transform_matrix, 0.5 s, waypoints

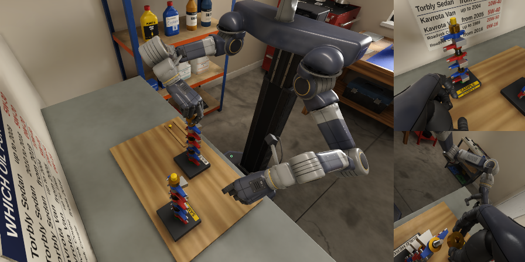R 476 25 324, 0 0 -100, -34 94 0, 24, tips 15 26 124, 24 65 126, 6 65 125, -10 42 56, -22 41 51. L 470 262 187, -8 -46 -88, -98 18 0, 23, tips 16 -20 106, 17 -73 107, 6 -44 74, -10 -41 66, -21 -39 60. Base. Camera 792 462 808, -43 -55 -72, -79 61 1
right matrix: -0.939 -0.345 0.000 0.476 -0.345 0.939 0.001 0.025 0.000 0.001 -1.000 0.324; gripper: 0.024; thumb: 0.015 0.026 0.124; index: 0.024 0.065 0.126; middle: 0.006 0.065 0.125; ring: -0.010 0.042 0.056; little: -0.022 0.041 0.051
left matrix: -0.163 -0.983 -0.084 0.470 -0.867 0.183 -0.463 0.262 0.471 -0.002 -0.882 0.187; gripper: 0.023; thumb: 0.016 -0.020 0.106; index: 0.017 -0.073 0.107; middle: 0.006 -0.044 0.074; ring: -0.010 -0.041 0.066; little: -0.021 -0.039 0.060
base: 0.000 0.000 0.000

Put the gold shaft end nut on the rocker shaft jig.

right matrix: -0.939 -0.344 0.000 0.459 -0.344 0.939 0.001 0.008 0.000 0.001 -1.000 0.321; gripper: 0.009; thumb: 0.017 0.041 0.120; index: 0.022 0.056 0.123; middle: 0.006 0.060 0.123; ring: -0.010 0.042 0.057; little: -0.021 0.041 0.051
left matrix: -0.162 -0.983 -0.084 0.470 -0.867 0.183 -0.463 0.262 0.471 -0.002 -0.882 0.187; thumb: 0.017 -0.020 0.107; middle: 0.006 -0.043 0.074
